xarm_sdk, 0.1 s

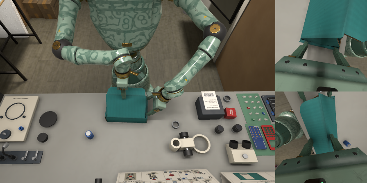R 464 -9 952, 13 -1 -99, 99 -6 13, 56. L 500 118 855, -3 -49 -87, -100 4 1, 84. Base. Camera 918 51 1683, -52 1 -85, 2 100 0
right.set_servo_cartesian([464.4, -9.2, 951.6, 172.5, 0.3, 86.6])
right.set_gripper_position(436)
left.set_servo_cartesian([500.1, 117.6, 854.7, 179.2, -29.3, -91.9])
left.set_gripper_position(651)
base.move(0.0, 0.0, 0.0)

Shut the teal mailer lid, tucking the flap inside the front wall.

right.set_servo_cartesian([464.8, -9.1, 937.2, 172.5, 0.3, 86.6])
left.set_servo_cartesian([500.4, 117.6, 848.4, 179.6, -28.9, -92.0])
